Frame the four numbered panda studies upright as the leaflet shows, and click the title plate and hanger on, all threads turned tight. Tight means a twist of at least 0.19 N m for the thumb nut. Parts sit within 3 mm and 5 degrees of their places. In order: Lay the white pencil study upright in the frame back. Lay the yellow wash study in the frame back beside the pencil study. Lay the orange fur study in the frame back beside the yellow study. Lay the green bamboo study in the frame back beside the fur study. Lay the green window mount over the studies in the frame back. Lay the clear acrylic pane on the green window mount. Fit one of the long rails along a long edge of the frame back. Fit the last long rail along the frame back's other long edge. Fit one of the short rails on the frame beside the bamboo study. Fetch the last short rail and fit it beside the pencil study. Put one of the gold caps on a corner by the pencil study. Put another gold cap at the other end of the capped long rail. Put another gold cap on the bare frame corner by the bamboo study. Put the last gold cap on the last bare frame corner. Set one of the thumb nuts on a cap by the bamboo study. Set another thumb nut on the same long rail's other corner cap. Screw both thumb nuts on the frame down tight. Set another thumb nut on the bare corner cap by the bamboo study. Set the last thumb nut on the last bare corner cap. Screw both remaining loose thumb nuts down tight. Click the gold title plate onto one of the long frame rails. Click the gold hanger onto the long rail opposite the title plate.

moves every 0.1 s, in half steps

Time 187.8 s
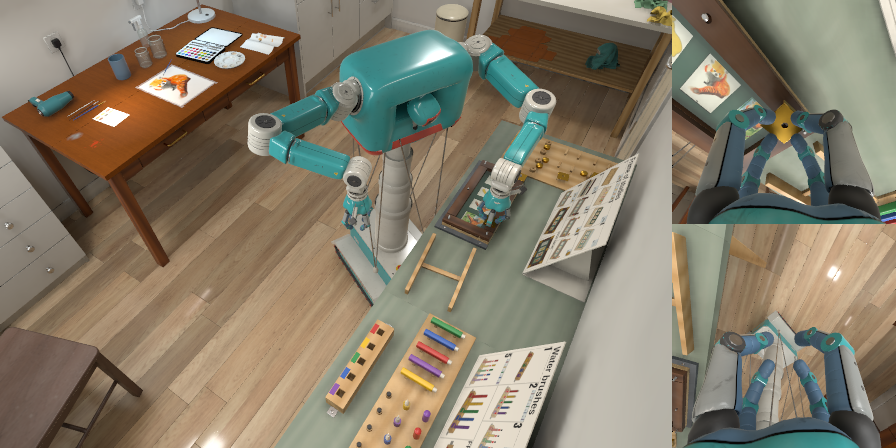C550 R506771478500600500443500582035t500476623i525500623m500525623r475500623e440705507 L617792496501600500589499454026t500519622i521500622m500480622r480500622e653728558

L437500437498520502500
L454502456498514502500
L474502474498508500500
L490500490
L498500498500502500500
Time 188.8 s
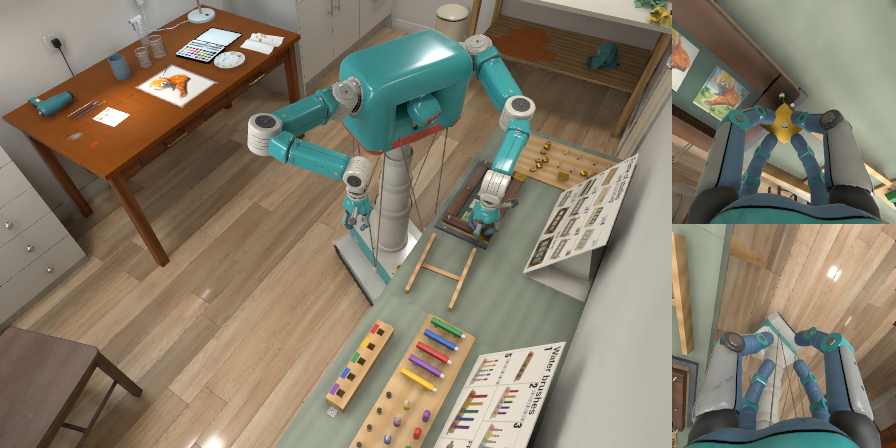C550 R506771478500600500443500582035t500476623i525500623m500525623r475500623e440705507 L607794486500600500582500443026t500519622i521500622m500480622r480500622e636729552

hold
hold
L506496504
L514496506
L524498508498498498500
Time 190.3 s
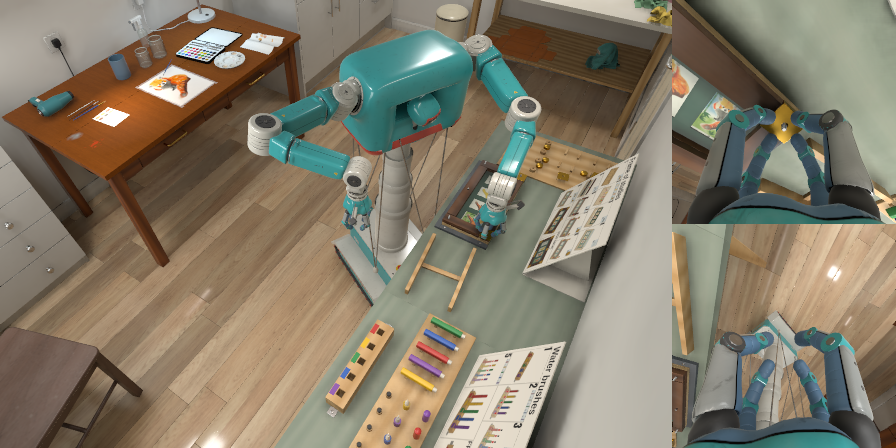C550 R506771478500600500443500582035t500476623i525500623m500525623r475500623e440705507 L613799488501600499583499444026t500519622i522500622m500480622r480500622e642732554

L498504502
hold
hold
Lt500495498i489500496m500509496r509500496
Lt500500499i496500498m500503498r503500498
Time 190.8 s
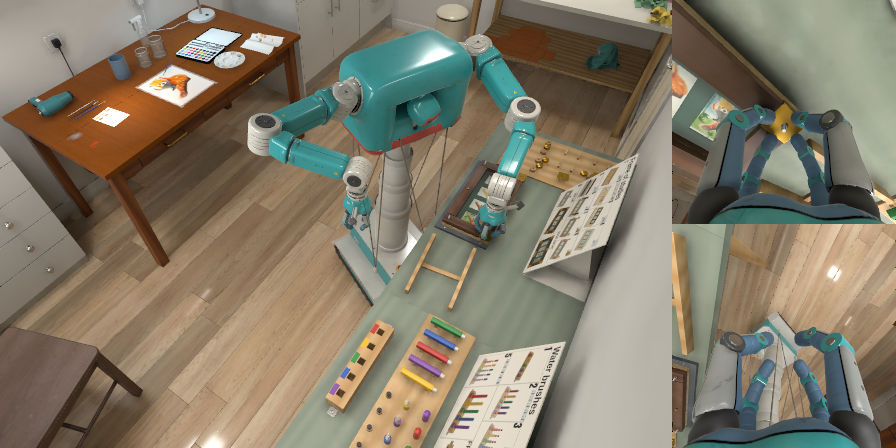C550 R506771478500600500443500582035t500476623i525500623m500525623r475500623e440705506 L613799488501600499583499444026t500519622i522500622m500480622r480500622e641732554

Lt500506500i503500500m500495500r495500500
Lt500508501i506500501m500492501r492500501
Li507500501m500491501r492500501
Li507500501m500493501r495500501
Li506500501
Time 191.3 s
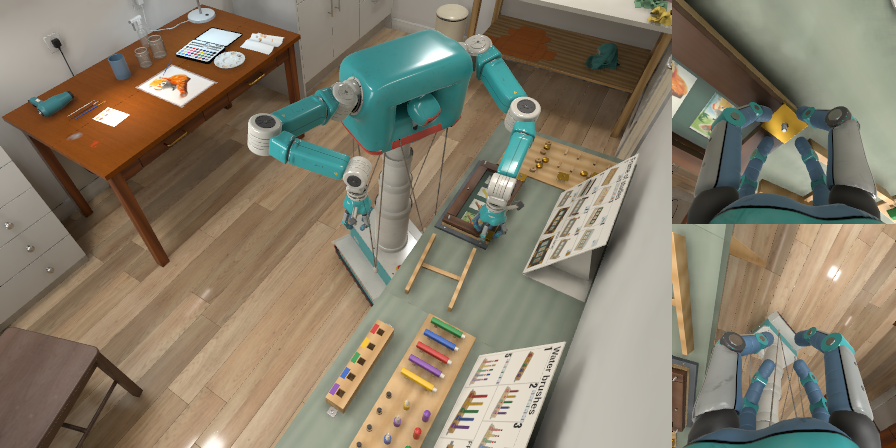C550 R506771478500600500443500582035t500476623i525500623m500525623r475500623e440705506 L613799488501600499583499444040t500527623i526500622m500474622r473500623e641732554

Li505500501m500495501
Lm500496502
Lm500496502
Li503500502
L500496502t500502500i504500501m500494502r499500500
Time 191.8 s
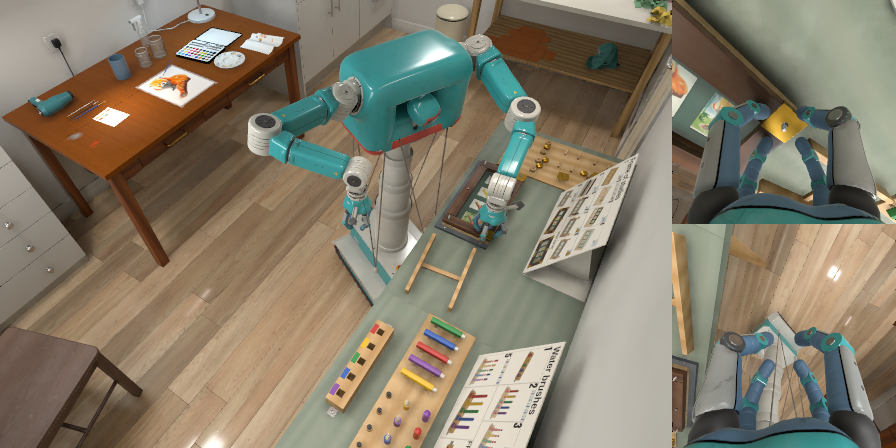C550 R506771478500600500443500582035t500476623i525500623m500525623r475500623e440705506 L613799488501600499583499444042t500527623i529500623m500472623r472500623e641732554

L500490502i504500501
L500478502i503500500m500495501
L500464500i499500500m500499500
L500462500i497500499m500503499
L500472502
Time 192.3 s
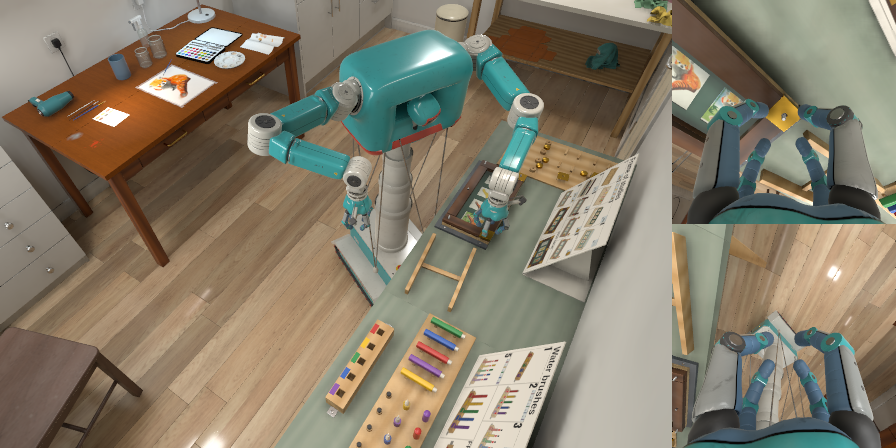C550 R506771478500600500443500582035t500476623i525500623m500525623r475500623e440705506 L613793488501600499583499444047t500529623i531500623m500469624r471500623e643729554

L498482502
hold
hold
L500496502
hold
Lt500502501i503500501m500498501r496500501
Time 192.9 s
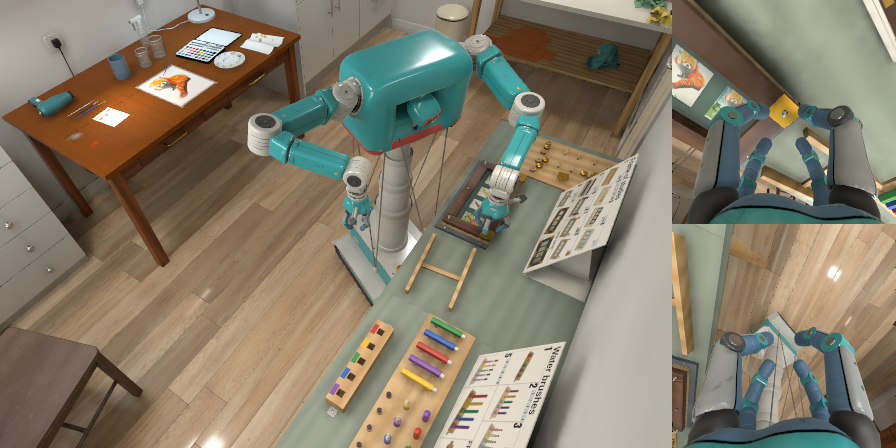C550 R506771478500600500443500582035t500476623i525500623m500525623r475500623e440705507 L613791488501600499583499444046t500529623i530500623m500470623r471500623e643728554

Lt500513504i516500503m500488503r484500503
Lt500528504i537500501m500473503r462500501
Lt500533500i555500489m500464499r444500489
Lt500528497i549500483m500469497
Lt500518496m500481496
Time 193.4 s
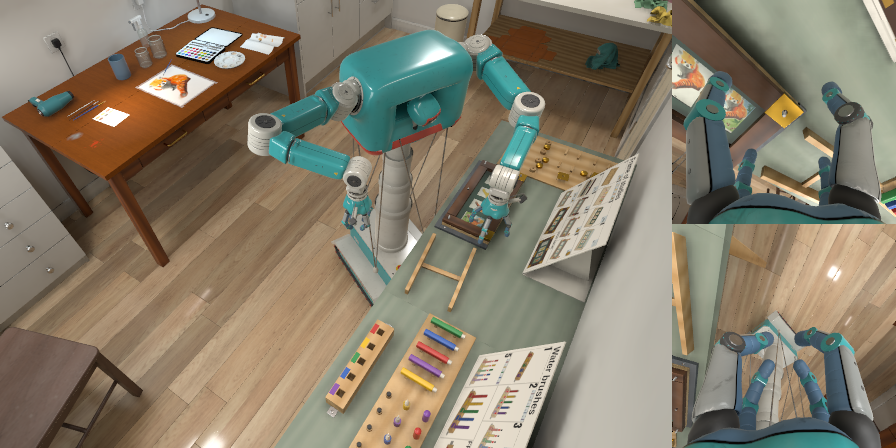C550 R506771478500600500443500582035t500476623i525500623m500525623r475500623e440705506 L613791488501600499583499444106t500560627i574500622m500440626r426500622e643728554

Li514500491r489500493
Li506500495r491500493
Lr493500494
L506498508500502500500t500491500m500508500
L520498520500508500500t500488500m500512500
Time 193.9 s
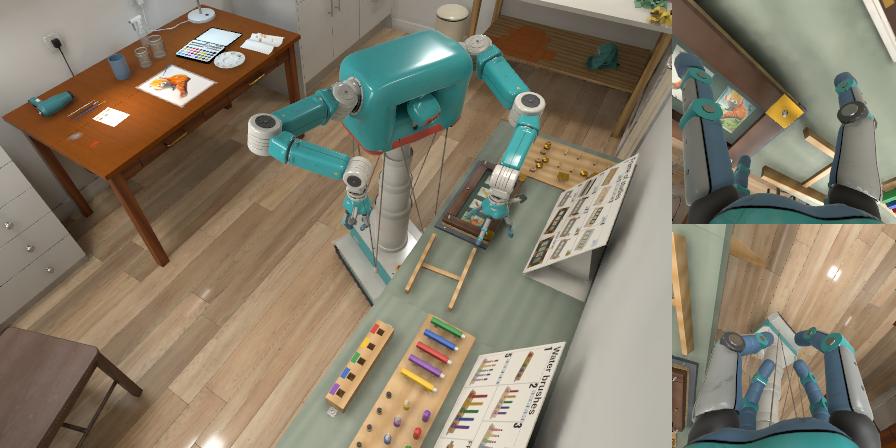C550 R506771478500600500443500582035t500476623i525500623m500525623r475500623e440705506 L613791488501600499583499444126t500573623i594500611m500428623r405500610e644728554

L542498536500516500500t500489499m500511499
L559498555500526500500t500492499m500510499
L573498567500532500500t500494500m500511500
L577498571502534500500t500495500m500512500
L577496571502534500500t500495500m500512500
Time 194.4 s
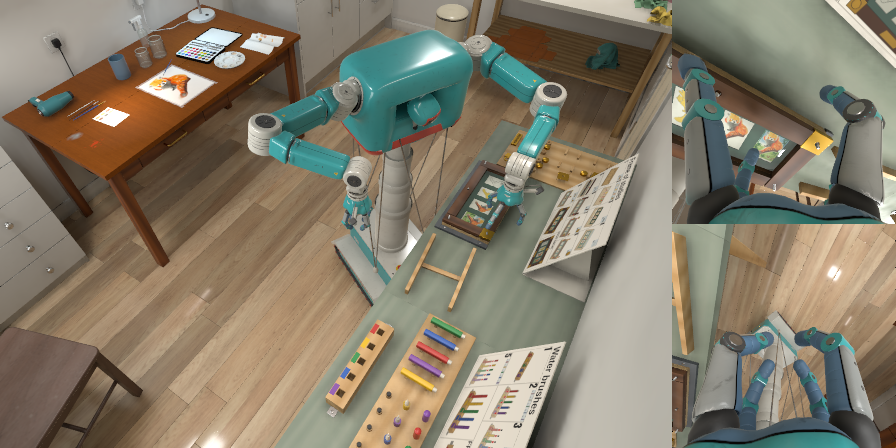C550 R506771478500600500443500582035t500476623i525500623m500525623r475500623e440705506 L631791502501600499566498425094t500556623i593500612m500448623r404500608e665726566

L577496571502534500500t500493500m500512500
L577498571502534500500t500492500m500512500
L577498571502532500500t500492500m500512500
L575498571502532500500t500492500m500512500
L577496571500534500500t500493500m500510500
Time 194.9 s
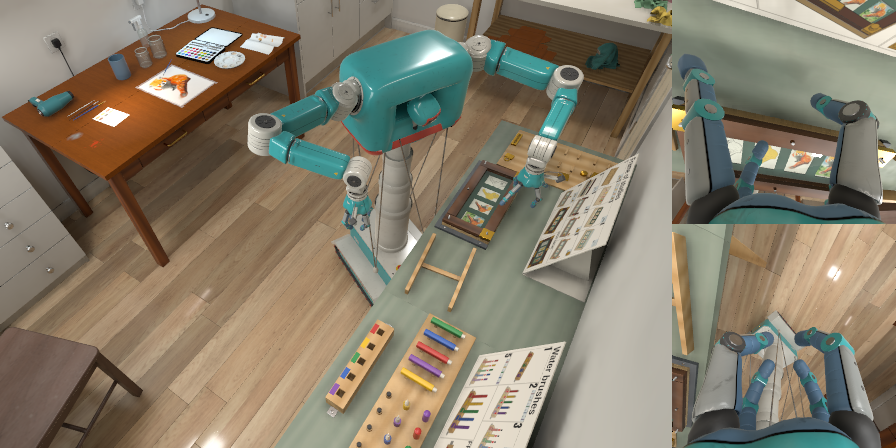C550 R506771478500600500443500582035t500476623i525500623m500525623r475500623e440705506 L652791521501600499539499408065t500544623i593500612m500466623r404500608e683723586

L579496571500534500500t500489500m500505500
L579496571502534500500t500488500m500504500
L577498571502534500500t500488500
L575498569500534500500t500498499i503500497m500507498r501500501
L577496569500534500500t500497500i504500497m500501500r499500500
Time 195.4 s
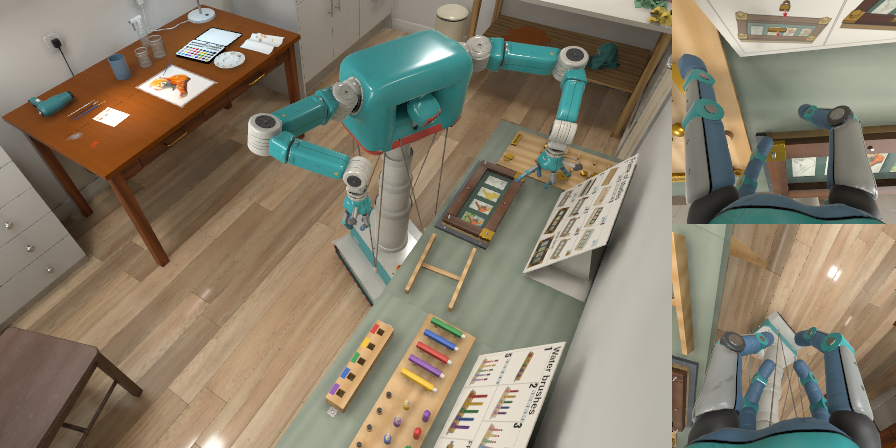C550 R506771478500600500443500582035t500476623i525500623m500525623r475500623e440705506 L674791540501600499508499400043t500530623i592500612m500474623r404500608e693719609

L577496569500534500500t500498500i502500498
L579498569502534500500t500497500
L579498569502534500500i503500497r501500501e503476566
L581498557500534500500i502500498m500499500r499500499e502482550
L588498537500536500500i502500498r499500499e500494528
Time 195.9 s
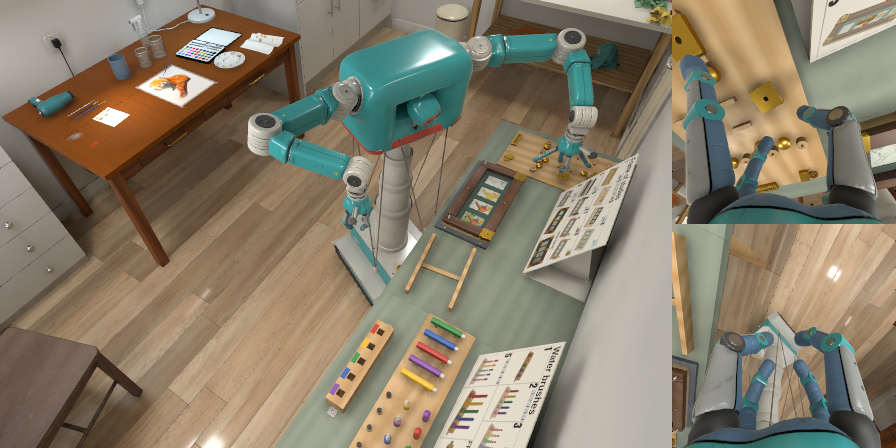C550 R506771478500600500443500582035t500476623i525500623m500525623r475500623e440704506 L696791558500600499476499403041t500528623i592500612m500473623r404500609e695714627

L596498515500538500500e500502504
L600498497502540500500
L600496487500540498500
L596498487500540498500
L576498493500532500500
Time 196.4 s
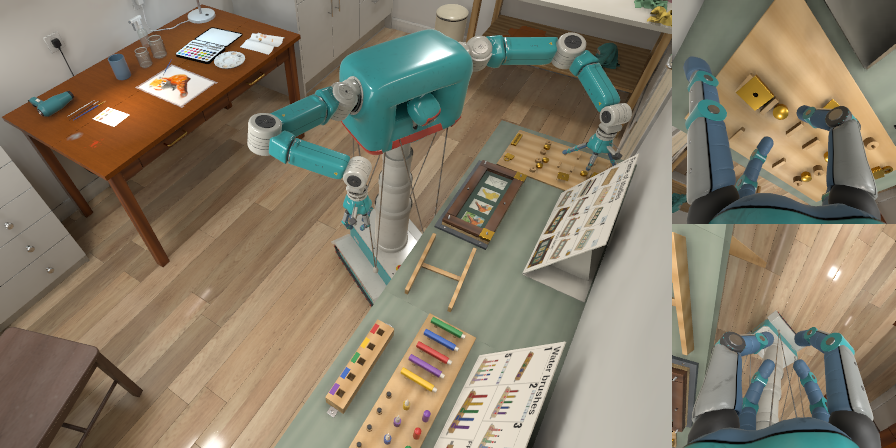C550 R506771478500600500443500582035t500476623i525500623m500525623r475500623e440705506 L723791558500600500443500418041t500528623i590500614m500473623r405500609e695718622

L546500494500520500500
L522500498500510498500
L508500500
hold
L500500500
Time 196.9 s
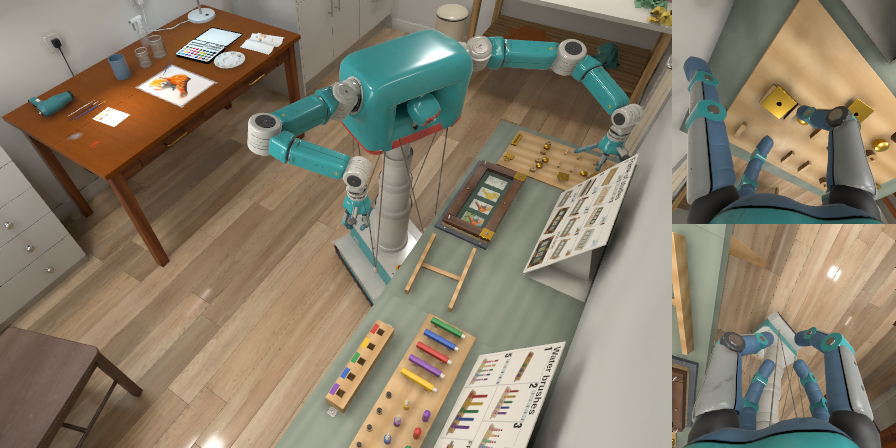C550 R506771478500600500443500582035t500476623i525500623m500525623r475500623e440705506 L730792557500600500435500424041t500528623i590500614m500473623r405500609e695720618

hold
L498498502
hold
hold
hold
